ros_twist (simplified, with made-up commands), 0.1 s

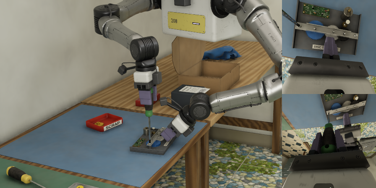R 480 200 194, -1 4 -100, -91 -42 -1, 32. L 399 195 34, 34 -63 -70, -88 -47 0, 0. Base. Camera 1454 1329 707, -61 -73 -31, -76 65 -5

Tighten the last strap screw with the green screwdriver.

right_twist: {linear: {x: 0.006, y: -0.001, z: 0.000}, angular: {x: 0.04, y: 0.01, z: -2.08}}
right_gripper: {position: 0.000}
left_twist: {linear: {x: 0.000, y: 0.000, z: 0.000}, angular: {x: 0.00, y: 0.00, z: 0.00}}
left_gripper: {position: 0.000}
cmd_vel: {linear: {x: 0.000, y: 0.000}, angular: {z: 0.00}}
